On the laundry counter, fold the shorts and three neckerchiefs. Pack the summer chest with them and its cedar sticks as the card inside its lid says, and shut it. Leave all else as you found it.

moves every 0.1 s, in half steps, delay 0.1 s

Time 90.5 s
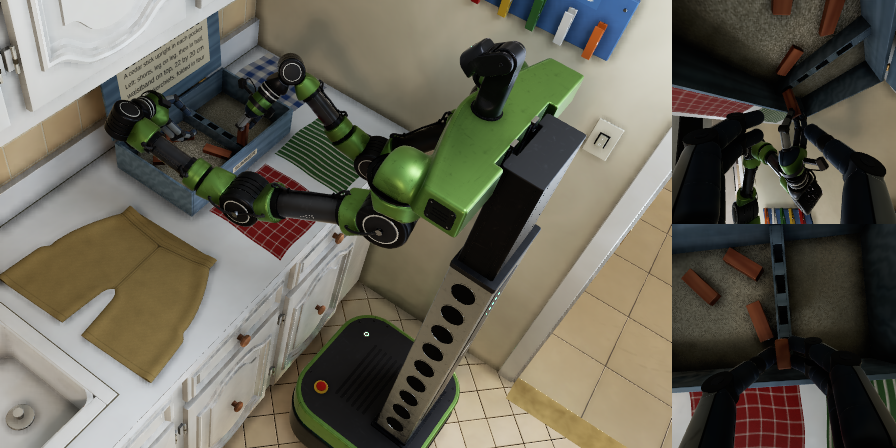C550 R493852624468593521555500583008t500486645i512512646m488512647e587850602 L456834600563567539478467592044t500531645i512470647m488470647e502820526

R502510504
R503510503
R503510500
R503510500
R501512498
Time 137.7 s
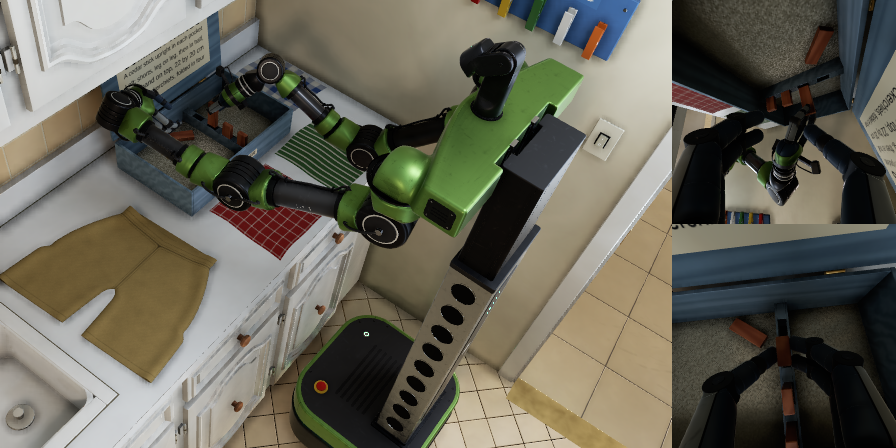C550 R471854640451580535557499582008t500487645i512513646m488513646e581844605 L445833604559569543457481588043t500531645i512470647m488470646e498809528

R503512500
R501512498
R501512498
R501510498
R503510500
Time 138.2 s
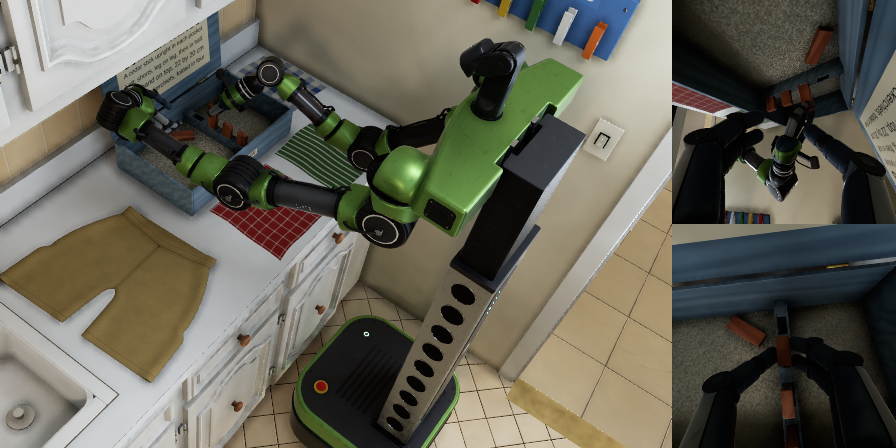C550 R471856640452580535557499582008t500487645i512513646m488513646e582844605 L445833604559569543457481588043t500531645i512470647m488470646e498809528

R503512500
R503512500
R501512498
R501512498
R501512498
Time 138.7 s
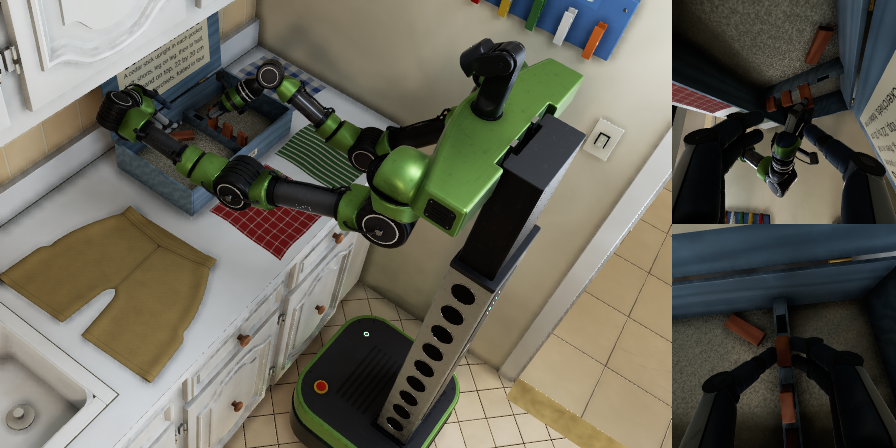C550 R470859640452580535557499582008t500487645i512513646m488513646e583845605 L445833604559569543457481588043t500531645i512470647m488470646e498809528

R503512500
R503512500
R503512500
R503512500
R503512500
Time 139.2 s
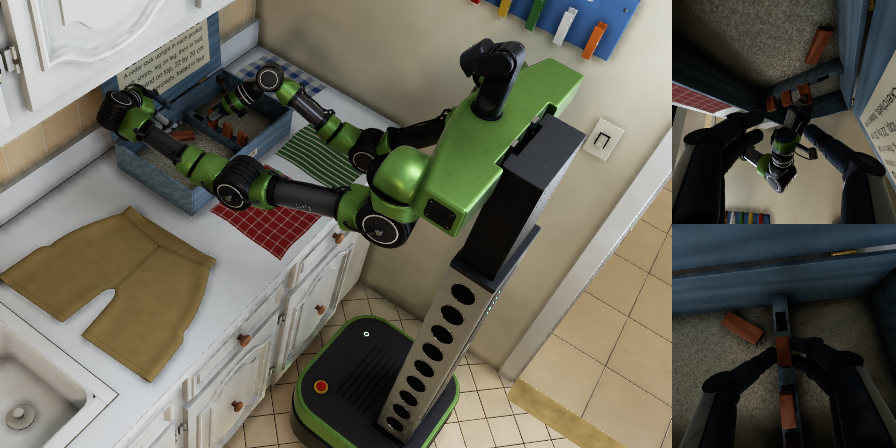C550 R471861640451580535557499582008t500487645i512513646m488513646e583846604 L445833604559569543457481588043t500531645i512470647m488470646e498809528

R503512500
R501510498
R501510498
R501512498
R503512500
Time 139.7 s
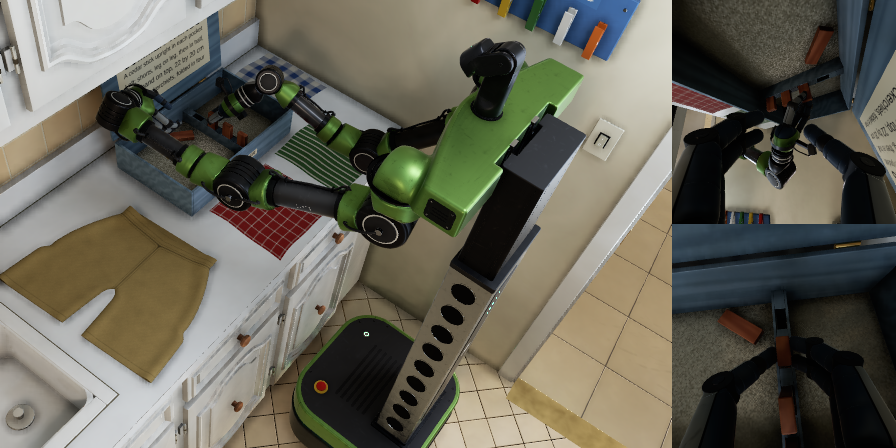C550 R471864640452580535557499582008t500487645i512513646m488513646e584846604 L445833604559569543457481588043t500531645i512470647m488470646e498809528

R503510500
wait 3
Rt500506498i500494498m500494498
Rt500501500i500500501m500500501
Rt500498500i500502500m500502500
Rt500497500i500503500m500503500
